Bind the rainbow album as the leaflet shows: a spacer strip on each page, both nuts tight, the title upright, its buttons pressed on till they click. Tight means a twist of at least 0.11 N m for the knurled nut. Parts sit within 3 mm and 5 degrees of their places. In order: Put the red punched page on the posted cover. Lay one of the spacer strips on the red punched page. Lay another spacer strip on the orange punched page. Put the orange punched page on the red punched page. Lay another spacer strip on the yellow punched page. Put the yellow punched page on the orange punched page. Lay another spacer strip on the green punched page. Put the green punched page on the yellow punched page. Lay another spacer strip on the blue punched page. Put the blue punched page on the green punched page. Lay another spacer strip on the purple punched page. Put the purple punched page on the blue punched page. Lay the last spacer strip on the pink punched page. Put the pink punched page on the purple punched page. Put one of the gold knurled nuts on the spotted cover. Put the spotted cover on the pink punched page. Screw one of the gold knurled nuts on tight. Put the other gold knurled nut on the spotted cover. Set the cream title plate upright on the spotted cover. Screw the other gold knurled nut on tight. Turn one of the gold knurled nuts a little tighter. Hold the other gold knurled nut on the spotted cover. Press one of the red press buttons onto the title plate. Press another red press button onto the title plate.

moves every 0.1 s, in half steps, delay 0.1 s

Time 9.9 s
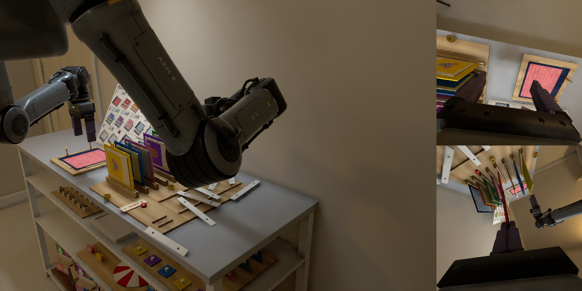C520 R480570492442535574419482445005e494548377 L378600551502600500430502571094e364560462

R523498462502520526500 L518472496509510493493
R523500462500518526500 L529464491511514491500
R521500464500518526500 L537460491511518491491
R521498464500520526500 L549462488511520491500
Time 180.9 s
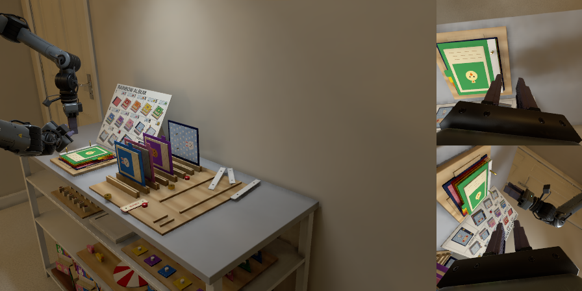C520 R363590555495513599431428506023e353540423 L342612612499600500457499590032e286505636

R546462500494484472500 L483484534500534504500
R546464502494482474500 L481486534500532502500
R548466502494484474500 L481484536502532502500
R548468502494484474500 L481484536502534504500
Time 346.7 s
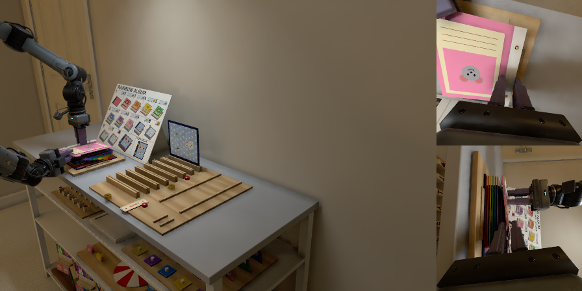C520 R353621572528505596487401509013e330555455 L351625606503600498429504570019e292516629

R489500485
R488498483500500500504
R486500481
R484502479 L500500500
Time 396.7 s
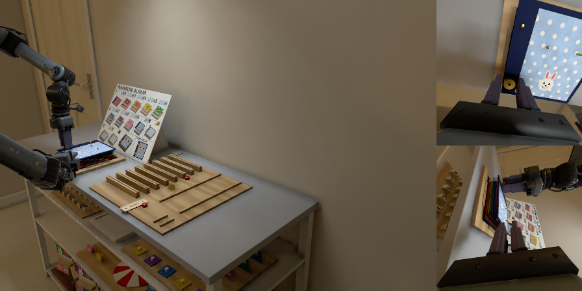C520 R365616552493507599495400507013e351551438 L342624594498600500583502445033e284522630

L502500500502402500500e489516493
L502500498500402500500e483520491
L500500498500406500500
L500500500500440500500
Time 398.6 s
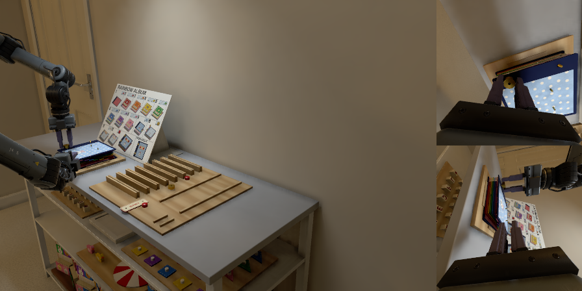C520 R365616552493507599495400507013e350551438 L341624594499600499597502526026e281527627

hold
L500500500500500500497
hold
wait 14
L500500500500506500500
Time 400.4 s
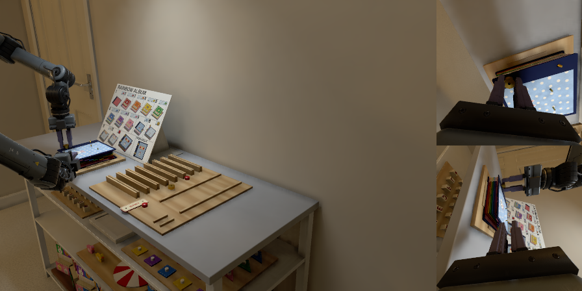C520 R365616552493507599495400507013e350551438 L341624594499600499597502526022e281527627

L500500500500518500500
L500500500500528500500
L500500500500530500500
L500500500500530500500
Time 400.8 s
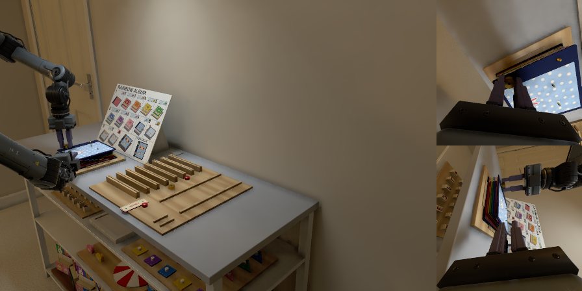C520 R365616552493507599494400507013e350551438 L341624594498600499599502511022e281526628

L500500500500530500500
L500500500500530500500
L500500500500530500500
L500500500500530500500
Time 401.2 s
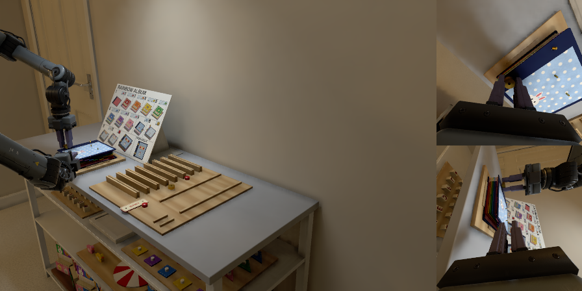C520 R365616552493507599495400507013e350551438 L341624594498600499599502487022e282525629

L500500500500528500500
L500500500500528500500
L500500500500530500500
L500500500500530500500
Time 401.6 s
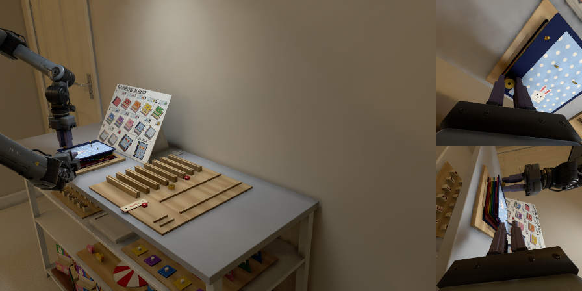C520 R365616552493507599495400507013e350551438 L341624594498600500594502465022e283523629

L500500500500530500500
L500500500500530500500
L500500500500530500500
L500500500500530500500
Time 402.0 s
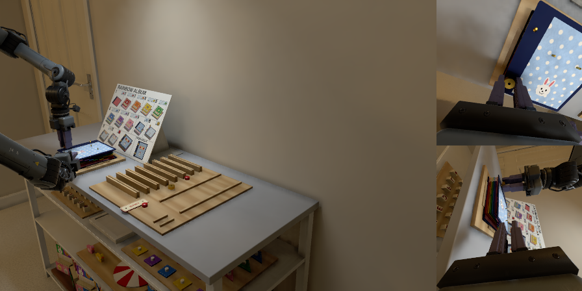C520 R365616552493507599495400507013e350551438 L341624593498600500583502444022e285522630

L500500500500530500500
L500500500500524500500
hold
hold
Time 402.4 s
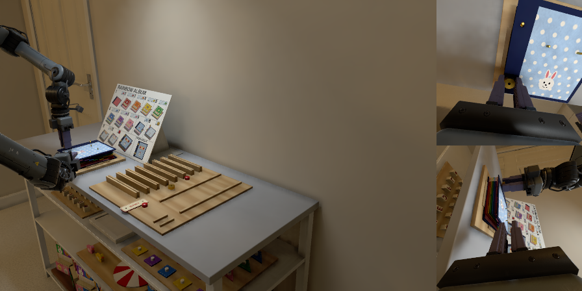C520 R365616552493507599495400507013e350551438 L341624593498600500571502429022e286520631

L500500500500504500500
L500500500500530500500
L500500500500558500500
L500500500500572500500
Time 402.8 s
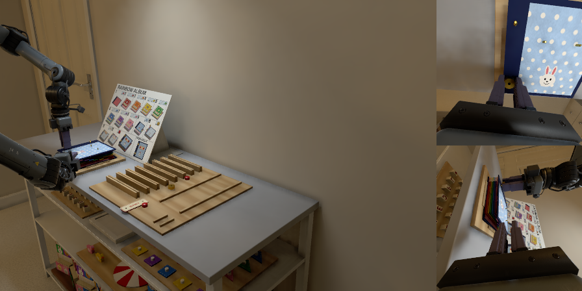C520 R365616552493507599495400507013e350551438 L341624593498600501552502415022e287519631

L500500500500574500500
L500500500500574500500
L500500500500574500500
L500500500500576500500
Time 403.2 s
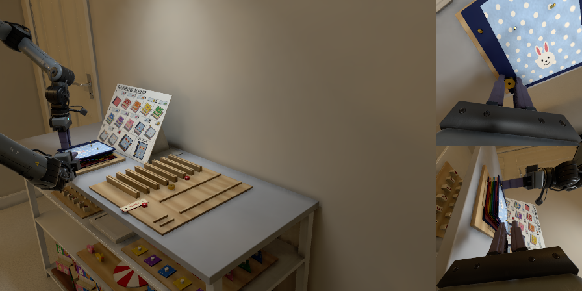C520 R365616552493507599495400507013e350551438 L341624593499600502497502400022e291514632

L500500500500576500500
L500500500500574500500
L500500500500574500500
L500500500500574500500
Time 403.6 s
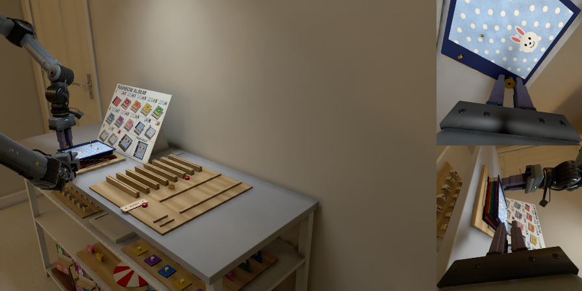C520 R365616552493507599495400507013e350551438 L340624592500600502443502418022e295510633

L500500500500574500500
L500500500500576500500
L500500500500576500500
L500500500500574500500
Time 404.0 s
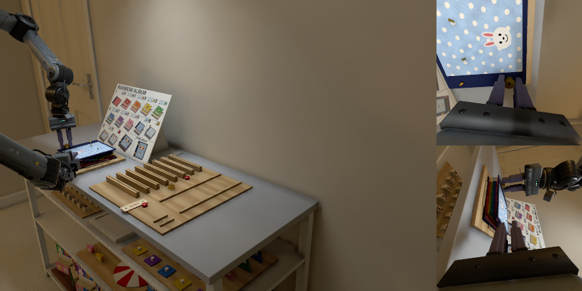C520 R365616552493507599495400507013e350551438 L340624593501600502410502457022e298506633

L500500500500574502500
L500500500500574502500
L500500500500570500500
L500500500500546500500
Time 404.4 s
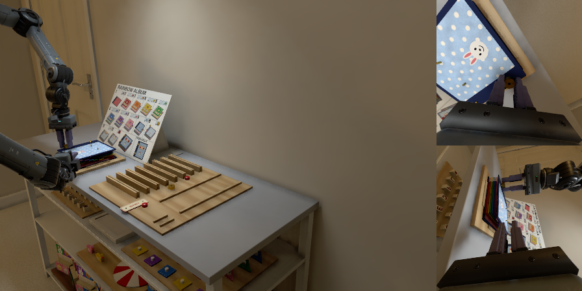C520 R365616552493507599494400507013e350551438 L340624593501600501402501519022e305500632

hold
hold
L500500500500500500513
hold
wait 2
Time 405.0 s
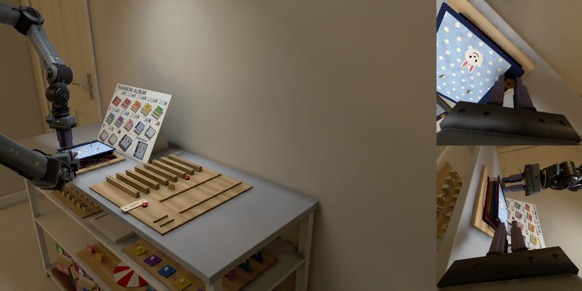C520 R365616552493507599495400507013e350551438 L339624593501600501404501526022e305499631

hold
hold
hold
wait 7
L500500500500488500500
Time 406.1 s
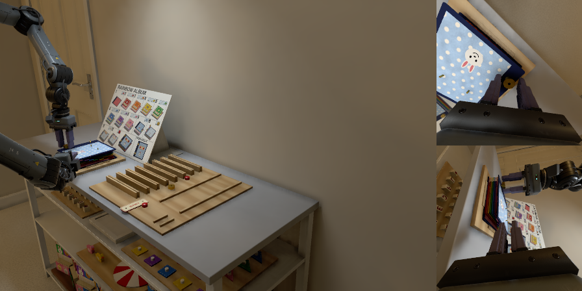C520 R365616552493507599495400507013e350551438 L340624593501600501404501526035e305499631

L500500500500464500500
L500500500500446500500
L500500500500440500500
L498500500500440500500
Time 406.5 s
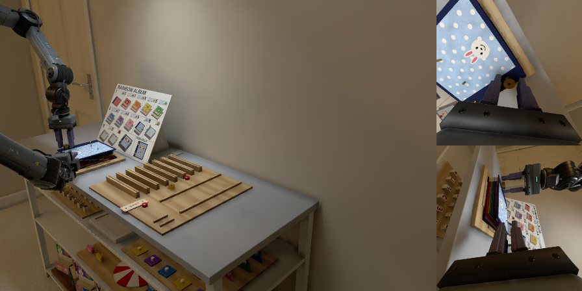C520 R365616552493507599495400507013e350551438 L340624593501600501400501490035e302503632

L500500500500440500500
L500500500500442500500
L500500500500442500500
L500500498500440500500
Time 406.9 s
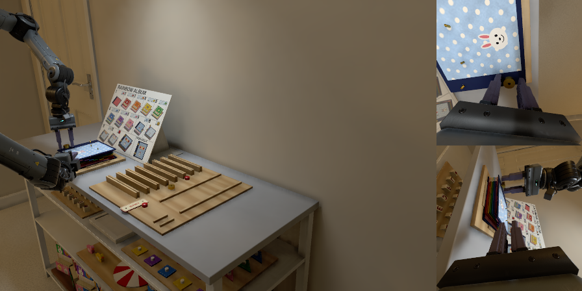C520 R365616552493507599495400507013e350551438 L340624592500600501412501452035e299506633

L500500500500440500500
L500500500500440500500
L500500500502442500500
L500502500500442500500
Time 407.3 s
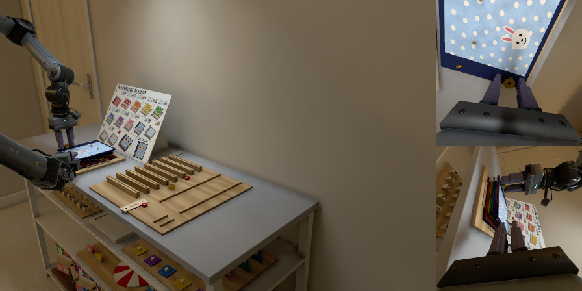C520 R365616552493507599495400507013e351551438 L340624592500600502448501414035e294511633

L502500500500440500500
L500500500500440500500
L502500500500440500500
L500502500500440500500
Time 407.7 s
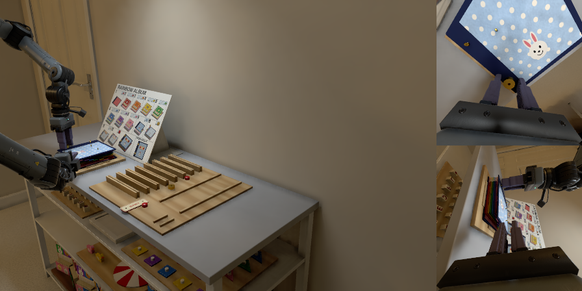C520 R365616552493507599495400507013e351551438 L341624592499600501493501400035e290515632

L500500500502442500500
L498500500502442500500
L500500500500440500500
L500500500500440500500
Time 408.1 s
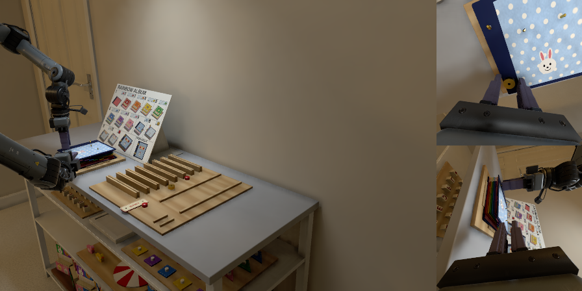C520 R365616552493507599495400507013e351551438 L341624593498600501538501408035e287519631

L500500500500442500500
L500500500500442500500
L500500500500440500500
L500500500500440500500
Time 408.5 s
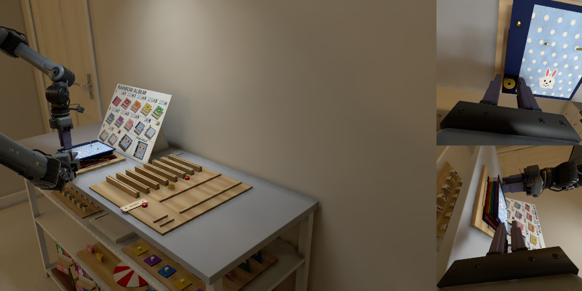C520 R365616552493507599495400507013e350551438 L342624593498600500575501434035e284522630

L500500500500440500500
L500500500500440500500
L500500500500454500500
L500500500500478500500
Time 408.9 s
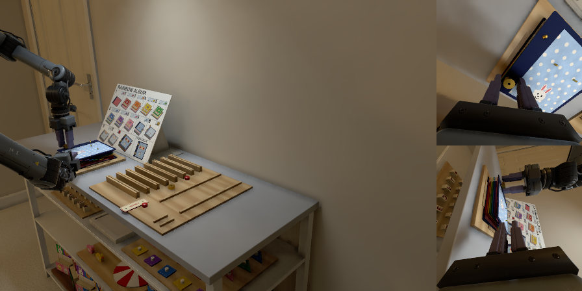C520 R365616552493507599495400507013e350551438 L341624594498600499595501468035e282525629

hold
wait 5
L500500500500500500497
hold
hold
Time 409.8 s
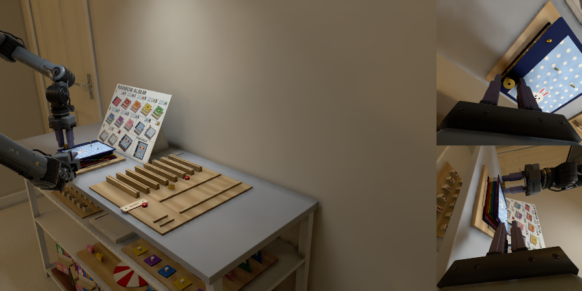C520 R365616552493507599495400507013e350551438 L341624594498600499596501474035e281526628

L500500500500500500497
hold
L500500500500500500497
hold
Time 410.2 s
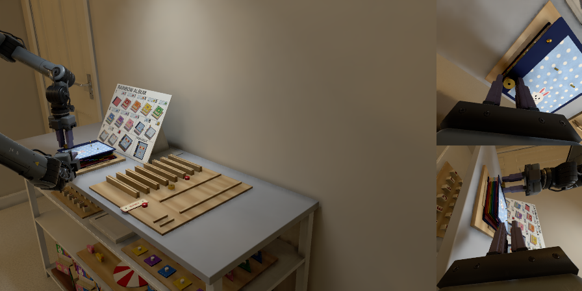C520 R365616552493507599495400507013e350551438 L341624594498600499596501474026e281526628

L500500500500500500497
hold
L500500500500500500497
hold
hold
